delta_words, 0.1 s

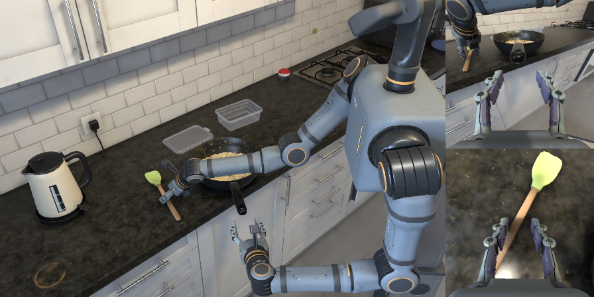R -240 977 1063, -51 78 36, 58 0 81, 42. L 34 912 844, -15 16 98, 99 0 15, 62. Camera 999, -2 59 81, 100 4 0

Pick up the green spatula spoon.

R right 16 up 2 away 12 cw 5 tipright 1 L right 0 tipaway 0
